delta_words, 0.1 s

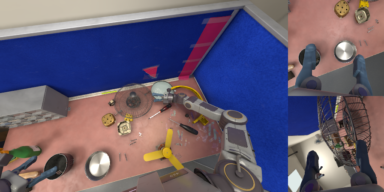R 76 640 275, -97 21 13, 19 97 -13, 72. L -351 408 -81, 11 91 41, 93 5 -37, 72. Base. Head -17 66. Camera 751, 0 91 41, 100 0 0

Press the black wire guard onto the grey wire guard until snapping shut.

hold
